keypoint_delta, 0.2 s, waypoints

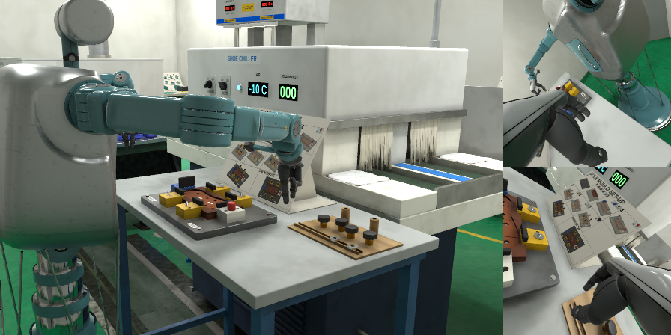R 101 350 1189, 0 100 1, 40 -1 92, 20, tips 15 23 125, 15 72 126, 7 43 74. L -432 289 1634, 0 100 0, -40 0 92, 64, tips 15 -7 124, 21 -87 126, 4 -86 125. Base. Camera 442, 0 23 97, 100 -1 0

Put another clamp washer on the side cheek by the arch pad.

R536500463497500499503500496t500500500i499499499m500500500 L500500500498500504502500495t500500500i500500500m500500500 B500500500
